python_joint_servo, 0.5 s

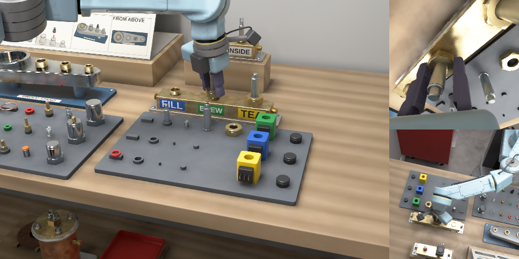R joints 11 80 -74 52 51 90 124, 664 -395 62, 14 -9 -99, -53 -85 0, 30. Torso joints 501. Camera -237 -680 496, 82 31 -49, 34 -94 -3
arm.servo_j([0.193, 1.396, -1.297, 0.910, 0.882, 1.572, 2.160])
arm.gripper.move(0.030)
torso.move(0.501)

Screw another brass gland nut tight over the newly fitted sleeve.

arm.servo_j([0.169, 1.414, -1.341, 0.928, 0.892, 1.576, 2.363])
arm.gripper.move(0.045)
